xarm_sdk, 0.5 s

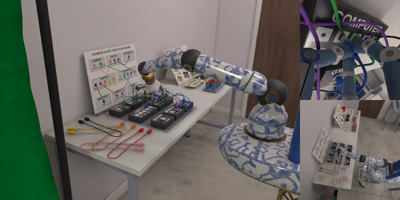R 681 -208 880, 1 -59 -80, -2 -80 59, 6, tips 0 -6 143, 12 4 146, -13 5 146. Base. Camera -9 1022 1375, 49 -80 -34, -85 -52 0
arm.set_servo_cartesian([681.2, -207.6, 880.0, 143.5, -1.2, -0.7])
arm.set_gripper_position(36)
arm.move_thumb(0.0, -6.4, 142.8)
arm.move_index(12.2, 4.3, 146.1)
arm.move_middle(-12.8, 4.7, 145.9)
base.move(0.0, 0.0, 0.0)

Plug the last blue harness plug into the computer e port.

arm.set_servo_cartesian([681.8, -208.1, 873.0, 143.6, -1.1, -0.6])
arm.set_gripper_position(0)
arm.move_thumb(0.0, 2.6, 137.7)
arm.move_index(-10.0, -6.3, 132.1)
arm.move_middle(9.3, -5.0, 131.9)
base.move(-0.2, 0.0, 0.0)
